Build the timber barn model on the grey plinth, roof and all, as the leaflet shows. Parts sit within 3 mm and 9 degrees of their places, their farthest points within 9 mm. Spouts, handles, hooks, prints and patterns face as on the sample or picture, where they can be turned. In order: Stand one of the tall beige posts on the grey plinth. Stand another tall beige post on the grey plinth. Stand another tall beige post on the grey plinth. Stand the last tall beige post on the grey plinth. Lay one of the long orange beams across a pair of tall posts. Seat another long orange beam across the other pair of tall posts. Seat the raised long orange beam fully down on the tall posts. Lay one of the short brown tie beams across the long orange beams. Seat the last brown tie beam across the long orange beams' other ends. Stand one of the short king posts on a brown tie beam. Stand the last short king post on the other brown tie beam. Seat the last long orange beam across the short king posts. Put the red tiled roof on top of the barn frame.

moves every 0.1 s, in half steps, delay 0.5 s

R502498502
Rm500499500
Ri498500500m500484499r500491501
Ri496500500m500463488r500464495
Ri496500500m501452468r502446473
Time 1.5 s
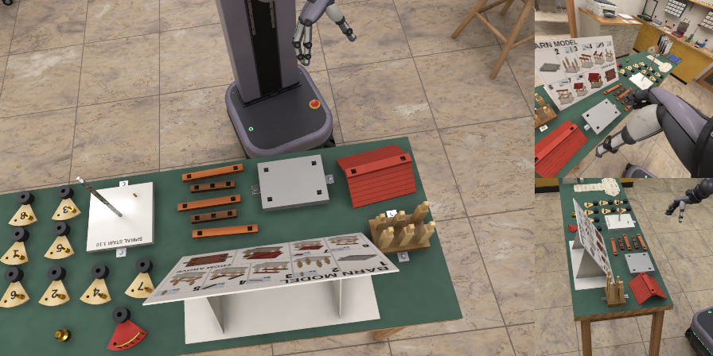C564 R516657393529587460410511458081t513490603i518589604m503590605r489590602e455620450

Ri497500500m502463463r502455456
Rm502483472r502478459
Rr501496477
Rm500498494
Rm500499496r500500497
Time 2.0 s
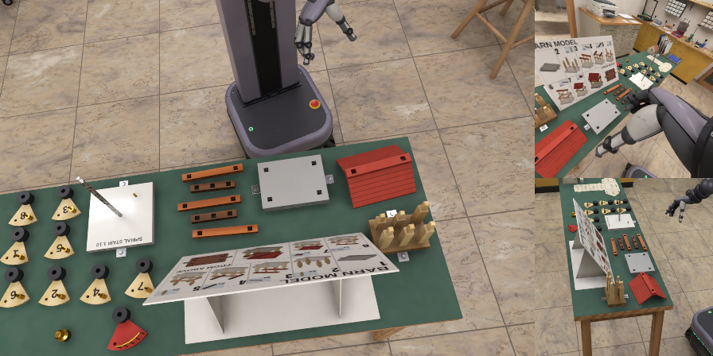C564 R516657393529587460410511458074t513490603i515589604m503564600r489567602e455620450

R500488500
R500472500t500501500
R504470487500500502500t500509501i500492501
R510482463497502504500t500512501i500489501
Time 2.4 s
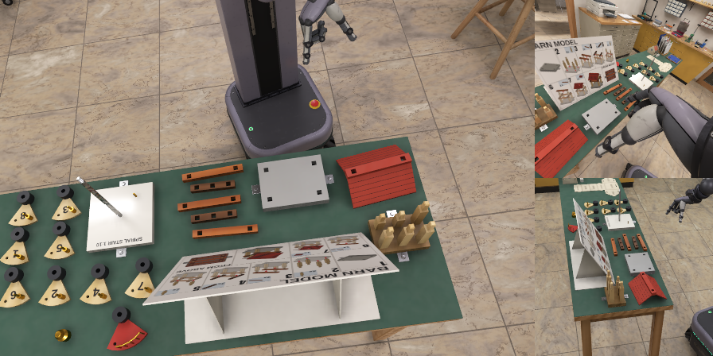C564 R516657393529587460410511458061t513490603i513589604m505537566r492533557e455620450

R517514438497502506500t500515501i500487501
R522552418497502506500t500513500i500487500
R523580409497502508500t500513500i500487500
R524594407495502507500t500513500i500488500
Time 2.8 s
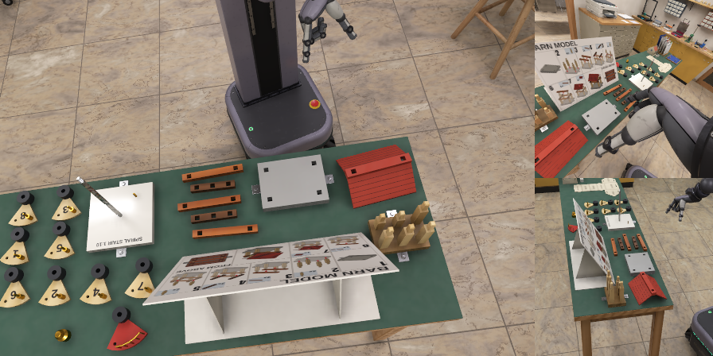C564 R516655393529587460410511458060t513490603i513589604m505536563r491533555e456620450

R524598407495502507500t500512500i500488500
R526598407495502507500t500504500i500495500m500500499
R523598413495502507500t501517496i501483496m500500498r500501498
R521598422495502507500t500503500i499498500m500501500r500501500
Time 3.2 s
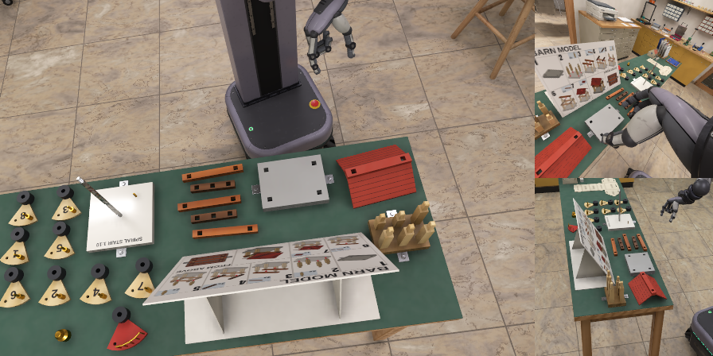C564 R518658383526588459409508459035t513507605i513572605m505536563r491533555e461624447

R516588442t501510498i501489498m500500499r500500499
R510572465t502518494i503482493m500500498r500500498
R503548484t500496501i500504501m500500501r500500501
R501524496t499491502m500500501
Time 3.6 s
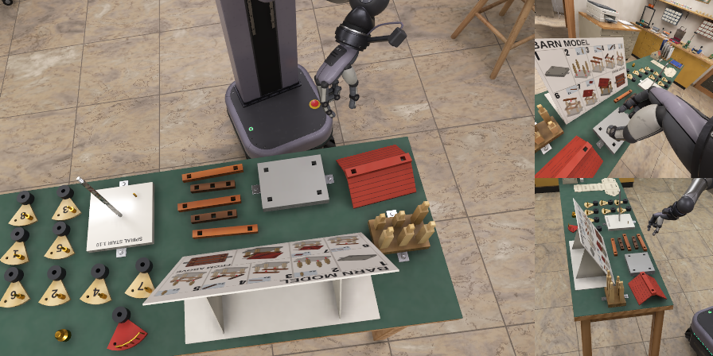C564 R522676365521588457408502460015t513520604i513558605m505536562r491534555e473638438

R500508502
R500502502500502500500i499506501
hold
hold
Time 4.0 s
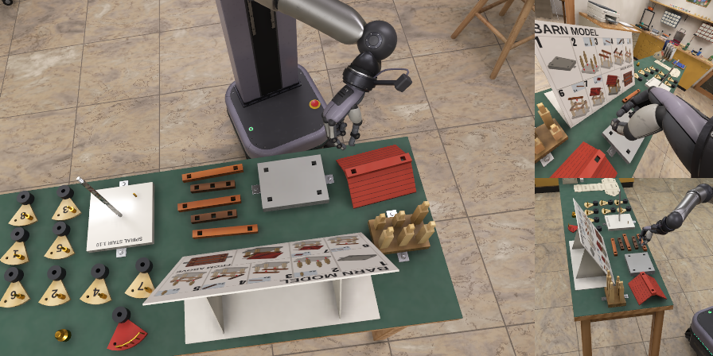C564 R524688358519588456408500461000t514533601i515543601m505536561r491534553e479647435

R501498504
B501501499
B505505496
B511514491
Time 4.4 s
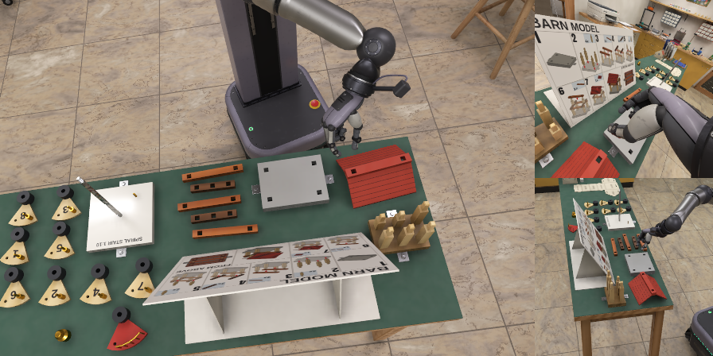C564 R524690357519587455408500461014t513521604i513558605m505536562r491534555e479649434

B520523484
B528532477
B534539472
B538544469
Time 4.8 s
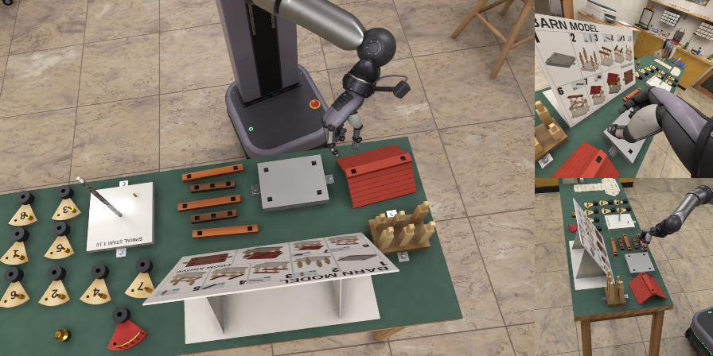C564 R524690357519587455408500462014t513520604i513558605m505536562r491534555e480649434

B542547466
B544549464
B544549464
B542548466
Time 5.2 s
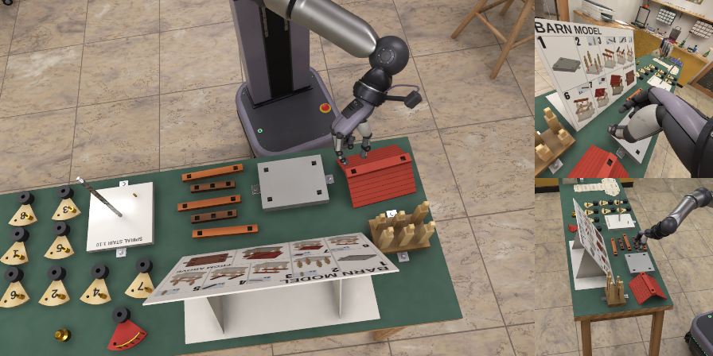C564 R529690350516587454406500466014t513520604i513558605m505536562r491534555e487649430

B539544469
B534539472
B528532477
B521524482
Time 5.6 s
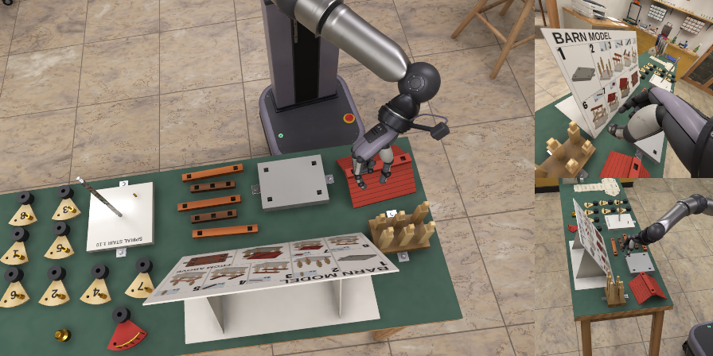C564 R538690334511588453403500478014t513520604i513558605m505536562r491534555e507649418

B513515489
hold
hold
hold
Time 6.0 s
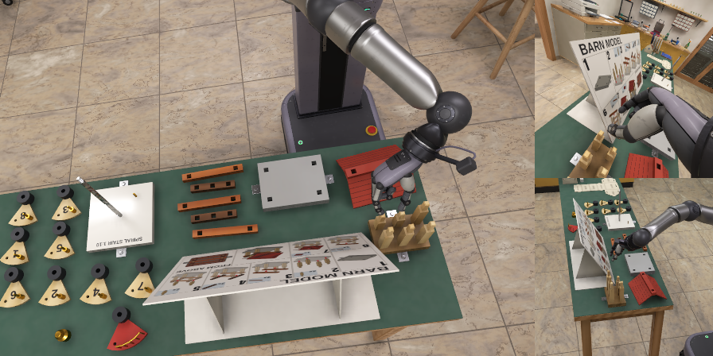C564 R544690322507588452401500486014t513520604i513558605m505536562r491534555e519649408

hold
hold
hold
hold
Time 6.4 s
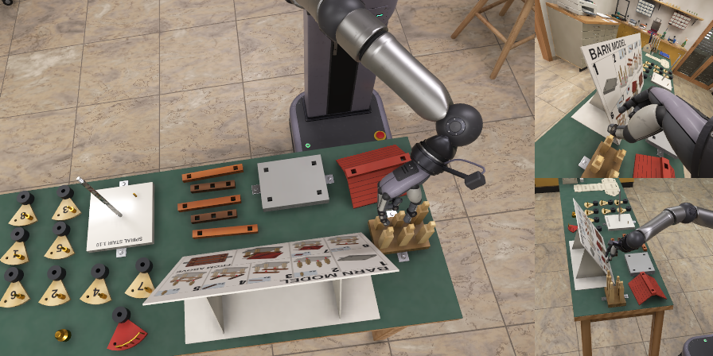C564 R545690319506588452401500488014t513520604i513558605m505536562r491534555e522649405

hold
R500486502
R502480502
R505502506498504500500
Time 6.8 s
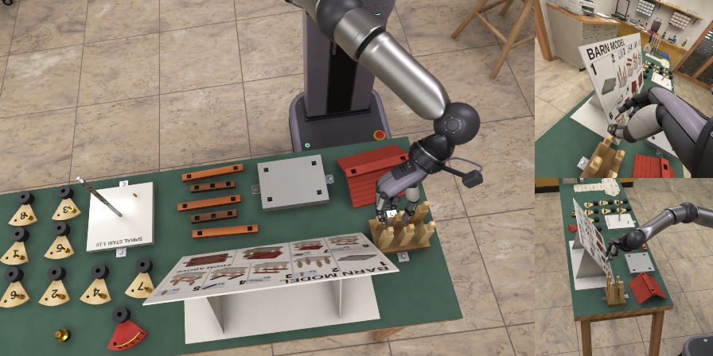C564 R544690319506588452401500488014t513520604i513558605m505536562r491534555e522649405

R509538507496506498500
R511568509494510499500
R511580509494510499500
R507570507
R505552506
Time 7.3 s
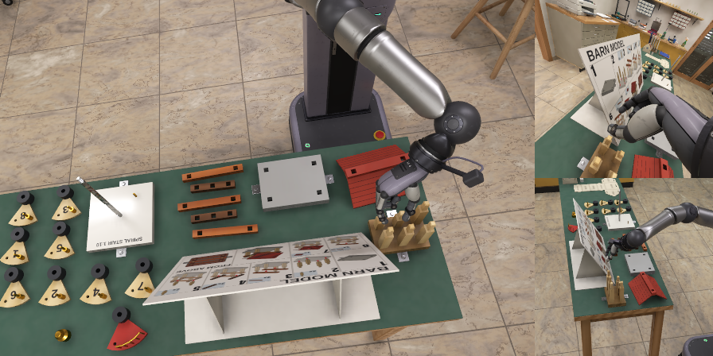C564 R544689319506588452401500488014t513520604i513558605m505536562r491534555e522649406

R500530504
hold
R500504502
hold
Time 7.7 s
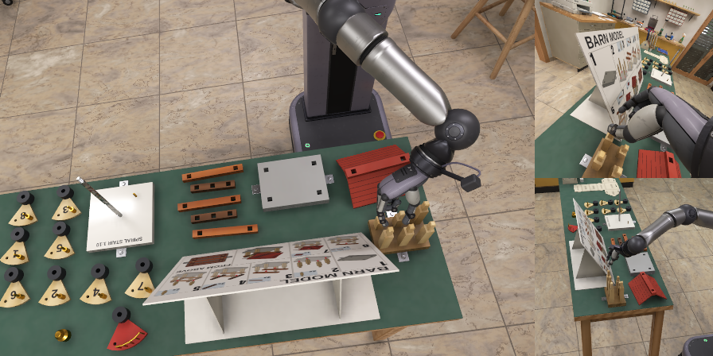C564 R546699320504586449400500493014t513520604i513558605m505536562r491534555e523653404

hold
hold
hold
hold
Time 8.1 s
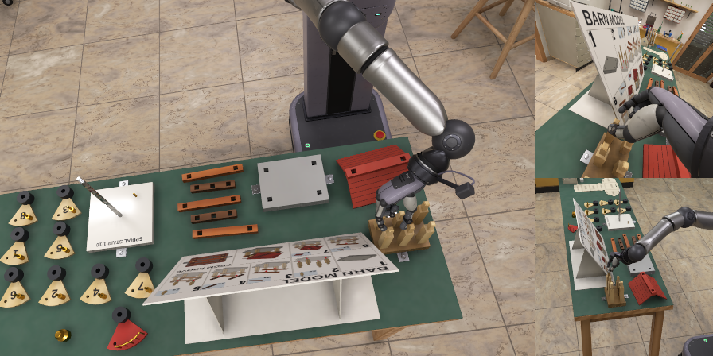C564 R546704321504586449400500494014t513520604i513558605m505536562r491534555e523654404

R500496504
hold
R500494504
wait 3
R500510502498500502500
R498524502
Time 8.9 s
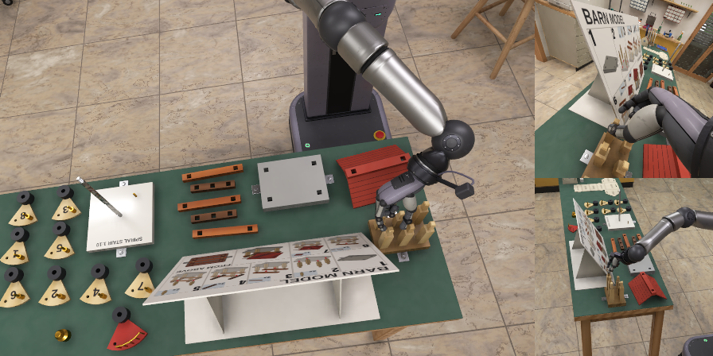C564 R546704321504586449400500494014t513520604i513558605m505536562r491534555e523654404

R498536502
R498538502
R500534502
R500526502
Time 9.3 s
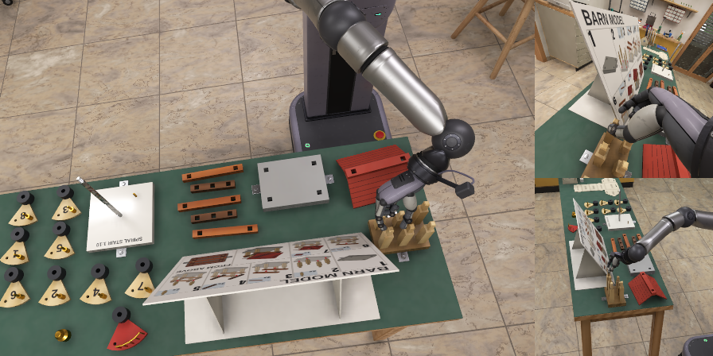C564 R546704321504586449400500494014t513520604i513558605m505536562r491534555e523654404

R500516502
hold
hold
Rt500504500i500496500
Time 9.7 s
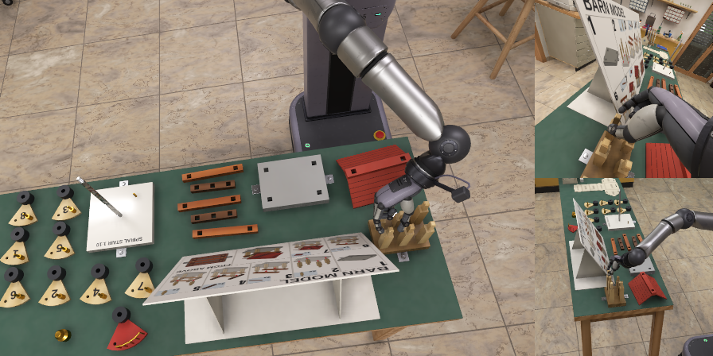C564 R546710321503585448400500494014t513520604i513558605m505536562r491534555e523656403

Rt500505500i500495500
Rt500505500
Rt500504500i500495500
Rt500504500i500495500
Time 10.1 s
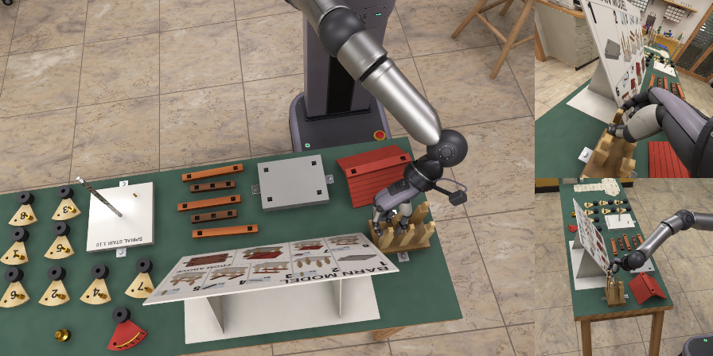C564 R546712321503585448400499494014t513520604i513558605m505536562r491534555e523657403

Rt500504500i500495500
Rt500504500i501494500
Rt500504500i501494500
Rt500501499i501498499
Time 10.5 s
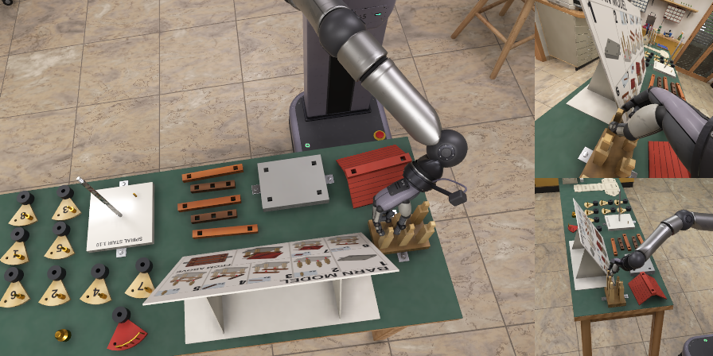C564 R546713321503585448400499494008t513525604i513554605m505536562r491534555e523657403

Rt500505498i501495497m500500499r500500499
Rt501509497i501492496m500500497r500500497
hold
Rm500500497
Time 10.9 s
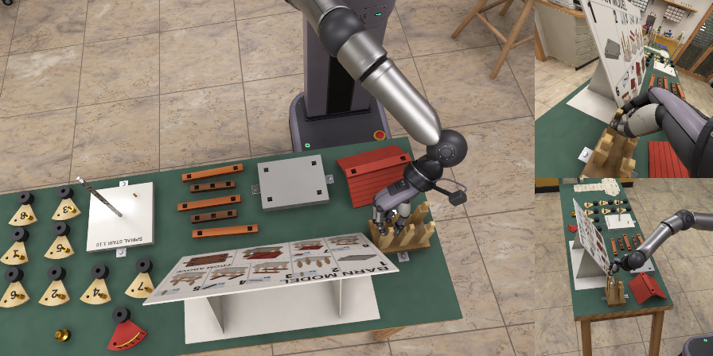C564 R546713321503585448400499494002t513528605i513549606m505536562r491534555e523657403

Rm500500497r500500498
Rr500500498
Rm500500497r500500498
hold
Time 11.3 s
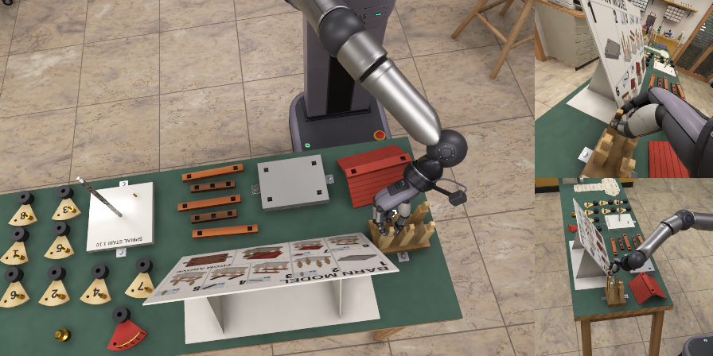C564 R546713321503585448400499494000t513529604i514547605m505536560r491534553e523657403

R502490502m500500497r500500498
R502476502
R502458502
R500442502m500501498r500501498
R489432511
R471428525
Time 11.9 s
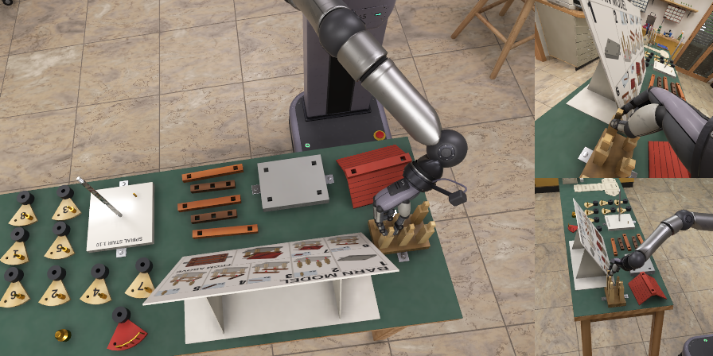C564 R546713321503585448400499494000t513529604i513548605m505537556r491534551e523657403

R444438544
R418458563
R402480575
R392492582
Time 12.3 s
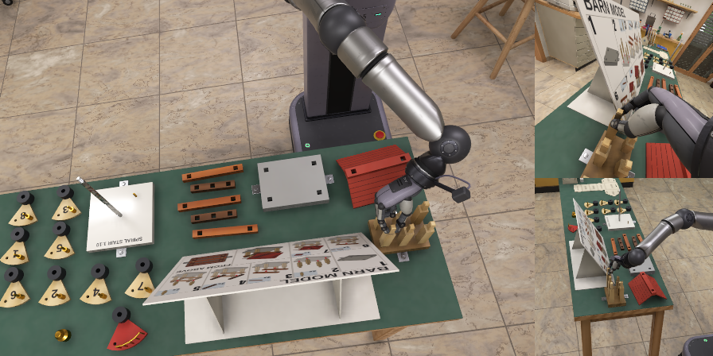C564 R546706321503585448400499494000t513529604i513548605m506537553r491535548e523654404

R391498586e393436552
R391500586
R391502586
R391502586502502500500
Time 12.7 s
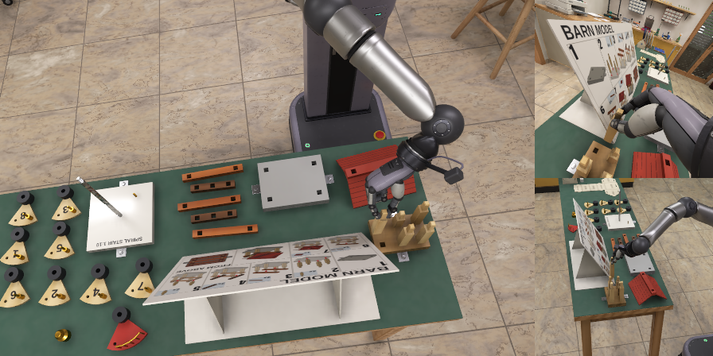C564 R538698326503585448400499494001t513529604i513548605m506538553r491535548e514644406

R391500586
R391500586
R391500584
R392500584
